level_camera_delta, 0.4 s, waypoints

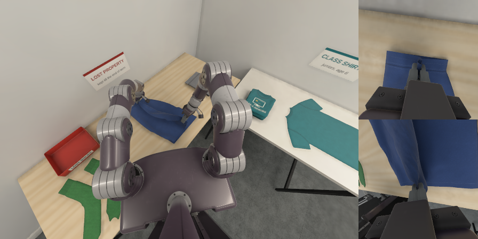R 31 743 395, -38 88 -28, 58 46 67, 4. L -336 768 587, -34 92 18, 66 9 75, 9. Base. Camera 1597, 0 88 48, 100 0 0

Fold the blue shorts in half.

R521530525497502506496 L509513510499501504495 B500500500
